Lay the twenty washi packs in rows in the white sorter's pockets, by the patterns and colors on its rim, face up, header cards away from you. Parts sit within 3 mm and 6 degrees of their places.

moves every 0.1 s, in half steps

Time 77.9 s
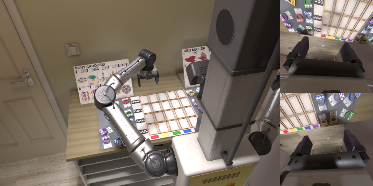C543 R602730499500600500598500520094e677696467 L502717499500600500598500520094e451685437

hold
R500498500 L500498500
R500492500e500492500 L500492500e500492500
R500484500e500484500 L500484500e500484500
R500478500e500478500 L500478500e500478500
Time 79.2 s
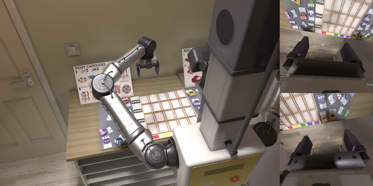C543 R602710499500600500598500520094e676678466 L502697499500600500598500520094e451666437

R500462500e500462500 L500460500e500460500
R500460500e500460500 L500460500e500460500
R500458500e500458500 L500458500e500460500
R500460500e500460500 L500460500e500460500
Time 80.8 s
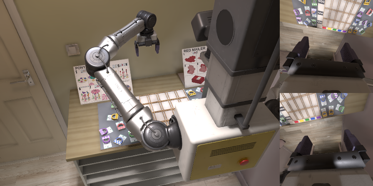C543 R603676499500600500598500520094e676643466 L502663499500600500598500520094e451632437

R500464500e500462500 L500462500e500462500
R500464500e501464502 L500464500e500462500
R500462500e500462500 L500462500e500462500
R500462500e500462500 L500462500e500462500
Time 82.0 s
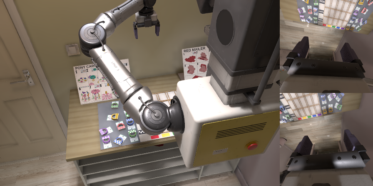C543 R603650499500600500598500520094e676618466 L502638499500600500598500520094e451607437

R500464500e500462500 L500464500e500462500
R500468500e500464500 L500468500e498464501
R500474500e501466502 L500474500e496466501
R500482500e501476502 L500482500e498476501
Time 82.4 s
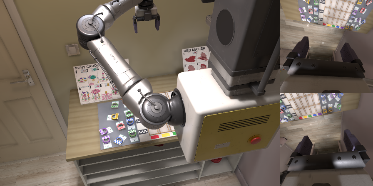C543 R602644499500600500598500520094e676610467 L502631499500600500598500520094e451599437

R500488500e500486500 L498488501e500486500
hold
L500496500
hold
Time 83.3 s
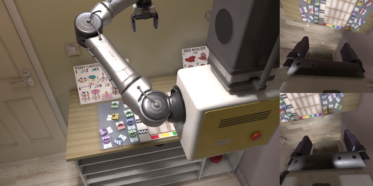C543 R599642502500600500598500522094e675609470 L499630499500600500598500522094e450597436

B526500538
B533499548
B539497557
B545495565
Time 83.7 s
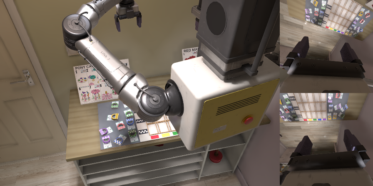C543 R576642520500600500593500537094e658609497 L477630503500600500593500537094e439597433

B548492571
B549489574
B548487575
B546485575
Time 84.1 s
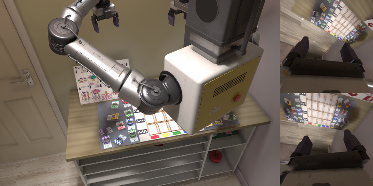C543 R542642542500600500582500557094e627609537 L450629502500600500582500557094e429597426

B542484573
B537483568
B531483561
B525484552
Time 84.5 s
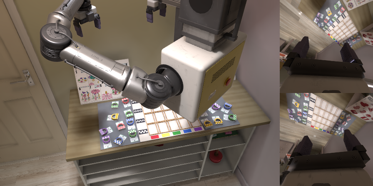C543 R514642553500600500569500572094e596609567 L431629496500600500569500572094e425597416

B519487542
B514491531
B508494518
B503497507
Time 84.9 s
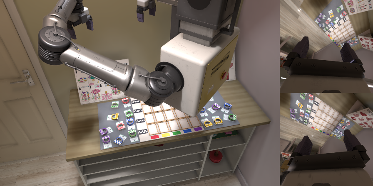C543 R503642556500600500563500578094e580609578 L425629492500600500563500578094e425597411

hold
hold
hold
hold
hold
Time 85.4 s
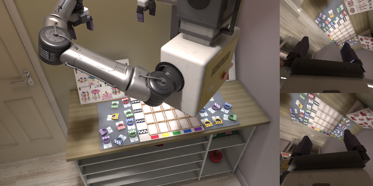C543 R503642555500600500563500578094e580609578 L425629492500600500563500578094e425597411

R500502500
R499508496496500500500
R498518490487500501500
R495528482480500503500e506514504
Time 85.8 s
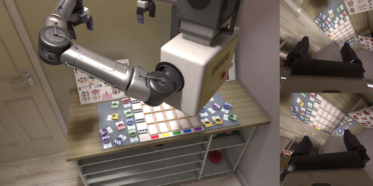C543 R502645554499600494563505577094e580610578 L425629492500600500563500578094e425597411

R493538477474502504500e507520506
R493546471467504504500e505526507
R493552464459508505500e512534508
R491554459453512507500e512538508
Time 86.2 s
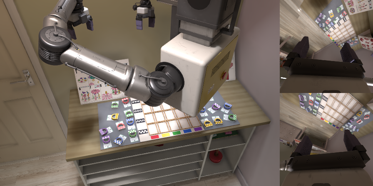C543 R500655547495594467566528570094e582616580 L425629492500600500563500578094e425597411

R488556457447516507500e516544509
R486556458443522507500e518546508
R485554461441530508500e522550507
R482554468440540506500e530554506
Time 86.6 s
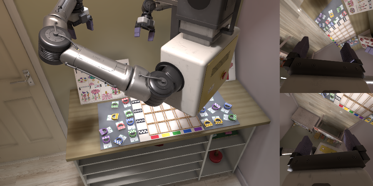C543 R497667538480572433574556538094e586626582 L425629492500600500563500578094e425597411

R480556480441548503500e531556503
R478560493442556500500e534550500
R478568510447564495500e540550498
R485580529451572489500e541552495
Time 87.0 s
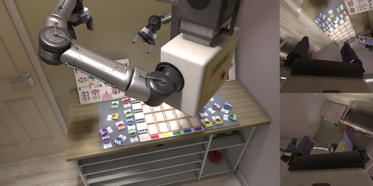C543 R492681538448542425578558478094e593637582 L425629492500600500563500578094e425598411

R496596544456576480500e542550493
R511614556462580474500e548544490
R532630563470580466500e549538488
R556644564475578458500e550536485
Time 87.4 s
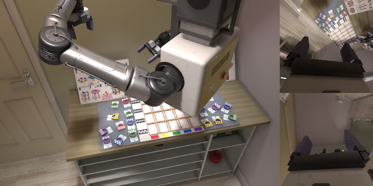C543 R497707550420540455558529424094e603647580 L425629492500600500563500578094e425597411

R583654560481576450500e547532484
R609656551485570444500
R632650538490564440500
R648640523492558439500e540518482
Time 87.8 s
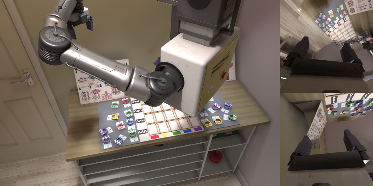C543 R522740560430570490517503402094e613652576 L425629492500600500563500578094e425597411

R657624509493550436500e539514483
R663606496493542436500e533508485
R658584487495534442500e533506485
R650564479495528446500e529502487
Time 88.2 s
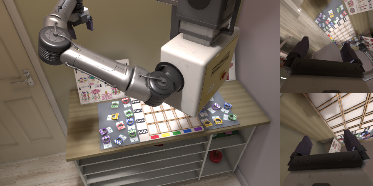C543 R557762558467594502487497401094e621655573 L425629492500600500563500578094e425597411

R634546475494522451500e525502488
R612530474495518459500e518500491
R590520477496514467500e512502493
R565512484497508475500
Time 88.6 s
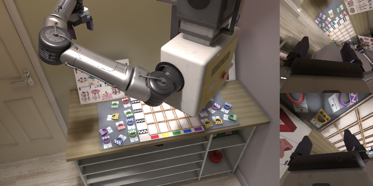C543 R580768553495600501473499404094e626655570 L425629492500600500563500578094e425597411

R541506489498504484500
R519502495
hold
hold
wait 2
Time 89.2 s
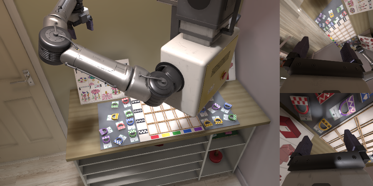C543 R584769552500600500472500404094e626655570 L425629492500600500563500578094e425597411

R501500497500500500466 L502510499500508500462
R504502494500498500500 L506524498500516500500
R511506489500492500500 L509548496500530500500
R514508486500488500500 L513568495500546500500
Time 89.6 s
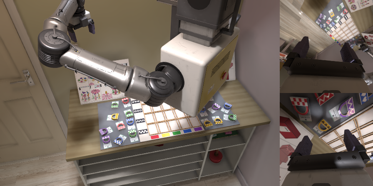C543 R585770551500600500475500403094e627655570 L426635491500600500573500569094e424601410

R519510482500486500500 L517590494500560500500e481544490
R524512478500484500500 L521604492500570500500e480552493
R525514476500482500500e510510492 L522612491500574500500e481558494
R526514477500482500500 L523612493500574500500e483560496
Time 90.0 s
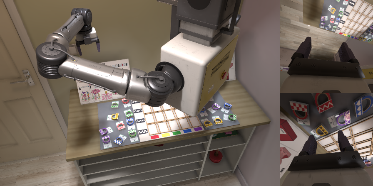C543 R590772546500600500487500401060e627657569 L430657490500600500597500525076e419612409

R526512477500482500500 L521612492500574500500e486558497
R524512478500482500500 L521612492500576500500e489562504
R525512476500482500500 L521612494500576500500e491560504
R525514476500482500500 L523612493500576500500e493556505
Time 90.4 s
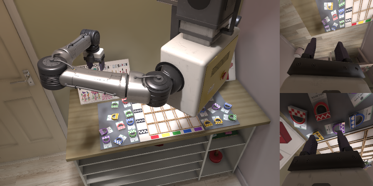C543 R596775541500600500501500400060e628659568 L435682488500600500595500468056e417625409

R524512478500484500500 L522610491500576500500e496554506
R526512477500484500500 L521610492500576500500e497558510
R525512476500482500500 L522612491500576500500e501558515
R525514476500482500500 L522612491500574500500
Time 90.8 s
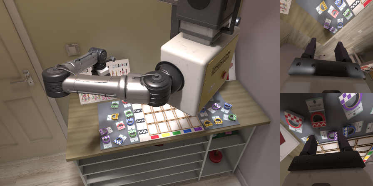C543 R601778536500600500514500401060e628661567 L440706486500600500561500421056e416638411

R523514476500482500500 L521612492500574500500
R526512477500482500500 L521610494500576500500
R524512478500482500500 L521610492500576500500e510554522
R526512477499482498500 L522610490500574500500e512548525
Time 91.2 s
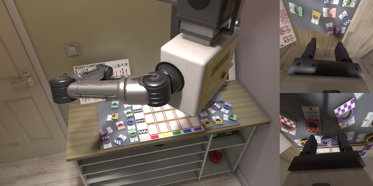C543 R606781531500600500528501404060e628664566 L445731485500600500509500400056e418650415

R525514476497482499500 L522610491502576499500
R526514477498484501500 L523610493502576499500
R526512477500484500500e508514488 L521610492501574502500
R524512478500482500500e508518486 L521612492501576502500
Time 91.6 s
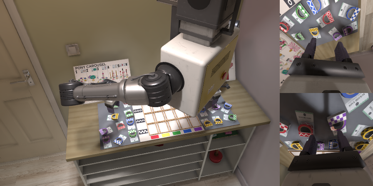C543 R612783526500600500540500408060e629667565 L449756483500600500453500412056e422663422

R523512476500482500500 L521610492500576500500
R521512477500482500500 L521608492500572500500
R523510481500484500500 L519594495500564500500e535568512
R518510485500488500500 L517576494500552500500e531556508
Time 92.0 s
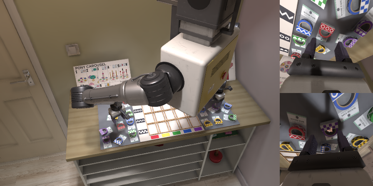C543 R617786521500600500552500415060e629671563 L454779481500600500414500448056e429676428

R512506487500492500500 L511552494502536499500e521536505
R506504493 L504530499503522501500e513524501
R504502499500498500500 L500514500501510502500e506514498
hold
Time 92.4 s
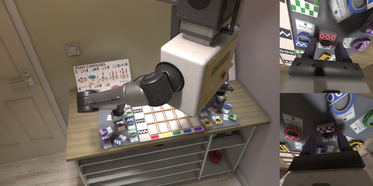C543 R619787519500600500555500417060e629672562 L456787480500600500406500466056e433682428

L498498501500500500500
hold
R500502500
R500510500
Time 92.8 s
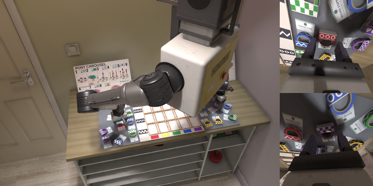C543 R619787519500600500555500417060e629672562 L455787481500600500406500466056e433682428

R499520498
R499526498502500499500
R500526500
R501518502
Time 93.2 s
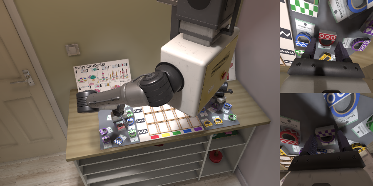C543 R619792519500600500555500417060e627677561 L455787480500600500406500466056e433682428

R500510500500498500489
R500506500
hold
hold
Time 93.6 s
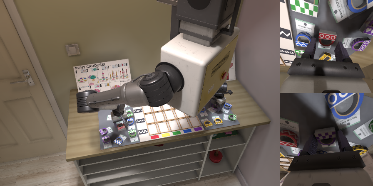C543 R619794519500600500556500417059e627678561 L455787481500600500406500466056e433682428

hold
hold
R500498500
R500486500
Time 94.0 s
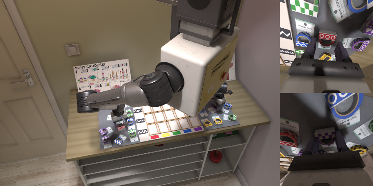C543 R619793519500600500556500417050e627678561 L455787481500600500406500466056e433682428

R500474500
R500458500500502500500
R496448495500508500500
R488452490500518500500
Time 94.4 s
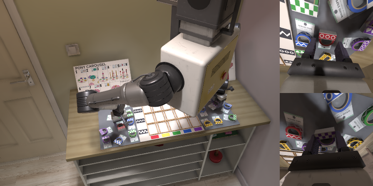C543 R618784519500600501552500415050e630671562 L455787481500600500406500466056e433682428

R478464481500532500500
R462480467500552500500
R452492458500566500500
R444500453498574501500
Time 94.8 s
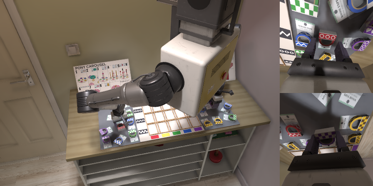C543 R609780511500600500513500401050e631672562 L455787481500600500406500466056e433682428

R443502451500580500500
R440500450500582500500
R440500448500582500500
R440502450500582500500
